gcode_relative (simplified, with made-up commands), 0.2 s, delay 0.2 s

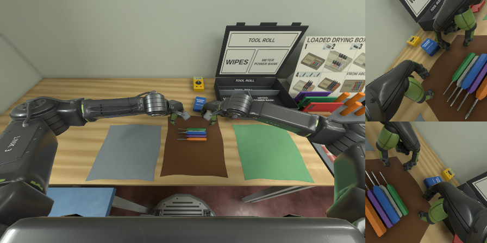R 488 -122 16, 3 2 -100, 91 42 3, 38, tips 15 20 125, 23 73 126, 6 73 125, -10 40 66, -22 39 60. L 489 29 18, 3 -2 -100, -91 42 -4, 38, tips 15 -21 124, 23 -73 125, 6 -74 125, -10 -40 66, -22 -39 59. Base. Head 0 52. Camera 97 0 504, 61 0 -79, 0 -100 0

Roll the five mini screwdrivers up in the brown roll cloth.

T1 G91 G1 X0.6 Y0.3 Z0.5 A0.0 B0.0 C0.0 S37.5
T2 G91 G1 X0.0 Y0.0 Z0.0 A0.0 B0.0 C0.0 S38.0
